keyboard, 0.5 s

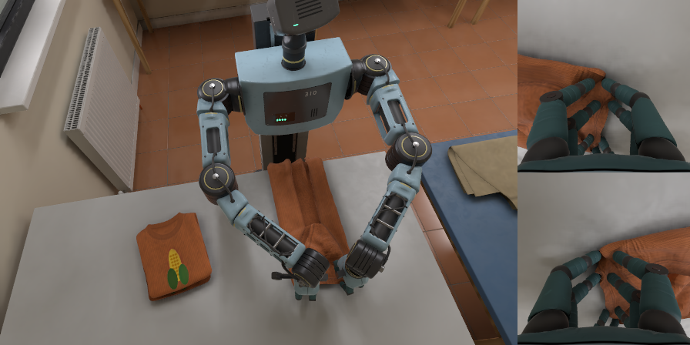R 71 937 201, -1 100 5, 3 -5 100, 15, tips 19 -11 131, 19 20 130, -19 12 132, -19 -13 131. L 196 937 219, -1 100 5, 31 5 -95, 8, tips 18 5 132, 19 -19 131, -19 -12 132, -19 14 131. Base. Camera 1753, -5 84 53, 100 6 0

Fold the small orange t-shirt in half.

R> x8 thumb 0 9 1 ring 0 7 0 L> a1 w1 x3 thumb 0 -2 0 middle 0 1 0 ring 0 -7 0
